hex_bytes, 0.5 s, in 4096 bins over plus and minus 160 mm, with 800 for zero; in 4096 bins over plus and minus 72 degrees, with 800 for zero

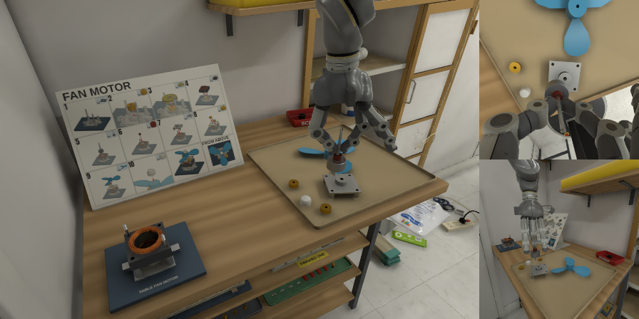R 207 344 570, 10 99 0, 99 -10 1, 2, tips 0 -14 175, 30 106 171, 0 11 177, -30 102 173. Base. Camera 488, -3 55 84, 100 5 0

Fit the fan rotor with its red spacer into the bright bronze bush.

5A12E367480481674EFFF8008008008007BD8268008008008007CB811800800800
